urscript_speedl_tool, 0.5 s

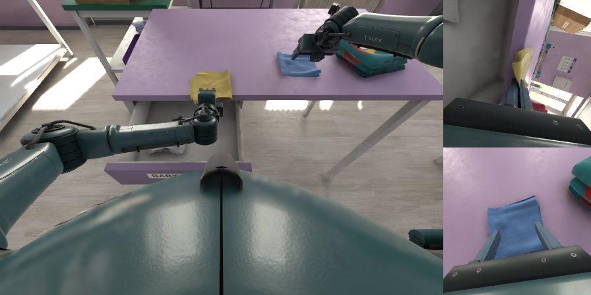R 304 375 636, 4 77 64, 100 -1 -5, 72. L -42 420 472, 0 34 94, 1 -94 34, 2. Base. Head 0 57. Camera 1249, 0 84 54, 100 0 0

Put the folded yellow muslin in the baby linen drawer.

speedl(in_tool([0.000, 0.000, 0.000, 0.00, 0.00, 0.00]), a=5) # right
rq_move(88) # right
speedl(in_tool([-0.004, 0.021, -0.024, 0.21, 0.00, 0.01]), a=5) # left
rq_move(255) # left
set_base([0.000, 0.000, 0.000])
set_head([0.00, 0.00])
